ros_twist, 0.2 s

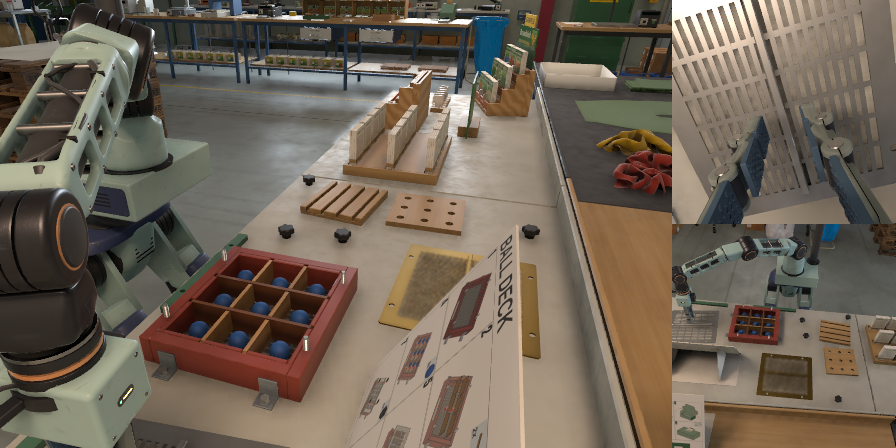R 437 -549 71, 0 1 -100, -99 -11 0, 32. Base. Camera 714 -733 500, -28 84 -46, 95 32 0

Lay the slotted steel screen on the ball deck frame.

twist: {linear: {x: 0.005, y: 0.009, z: -0.128}, angular: {x: 0.00, y: 0.00, z: 0.00}}
gripper: {position: 0.032}
cmd_vel: {linear: {x: 0.000, y: 0.000}, angular: {z: 0.00}}
